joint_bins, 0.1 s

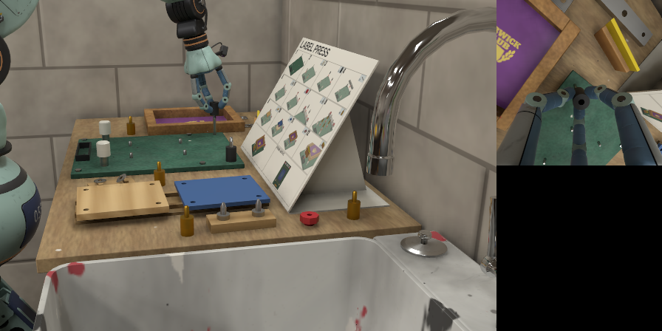R joints -37 30 96 -23 37 133, 465 317 90, 25 0 -97, 17 -98 4, 18, tips 0 -16 147, 15 9 146, -16 9 146. Torso joints 268. Base. Camera 243 -1115 391, 20 93 -30, 98 -21 1

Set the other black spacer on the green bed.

128 129 128 127 127 129 6 128 128 128 128 128 128 128 128 128 128 128 128 128
